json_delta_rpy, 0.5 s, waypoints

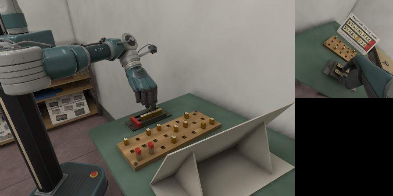R 585 -101 41, 2 1 -100, 69 -72 0, 6, tips 15 31 125, 16 60 126, 7 44 67, -10 41 60, -22 41 54. Camera 738 -672 353, -24 87 -43, 97 23 -9

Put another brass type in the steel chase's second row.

{"arm": {"position": {"x": -8.6, "y": -49.2, "z": 14.0}, "rotation": {"roll": -0.4, "pitch": 0.2, "yaw": 0.0}, "grip": 0.10, "thumb": {"thumb_x": -0.2, "thumb_y": -1.7, "thumb_z": 0.0}, "index": {"index_x": -0.8, "index_y": 2.1, "index_z": 0.0}, "middle": {"middle_x": 0.0, "middle_y": 0.0, "middle_z": 5.0}, "ring": {"ring_x": 0.0, "ring_y": -2.0, "ring_z": 3.0}, "little": {"little_x": 1.0, "little_y": -2.0, "little_z": 3.0}}}
